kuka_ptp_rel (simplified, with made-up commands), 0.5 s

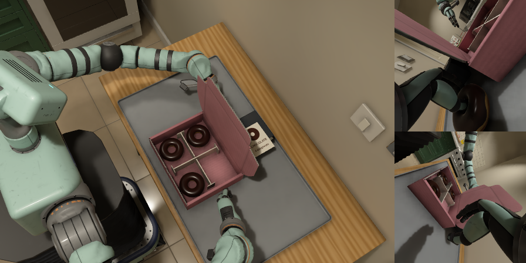R joints 0 79 3 116 130 -55 -61, 422 -323 126, 44 14 -89, 16 96 23, 36, tips 12 15 104, 17 63 106, 3 64 105. L joints 62 22 -45 58 -99 60 92, 591 -22 28, 20 -30 -93, 1 95 -30, 23, tips 13 -20 104, 18 -56 106, 3 -56 105. Torso joints 250. Base. Camera 201 -485 1192, 22 35 -91, 87 -50 1

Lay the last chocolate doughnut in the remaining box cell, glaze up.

R: PTP_REL {A1 -0.03, A2 0.02, A3 0.02, A4 0.06, A5 -0.04, A6 0.04, A7 0.04}
R: GRIP(35.8)
L: PTP_REL {A1 0.71, A2 2.61, A3 0.22, A4 4.08, A5 -0.43, A6 0.86, A7 3.41}
L: GRIP(7.5)
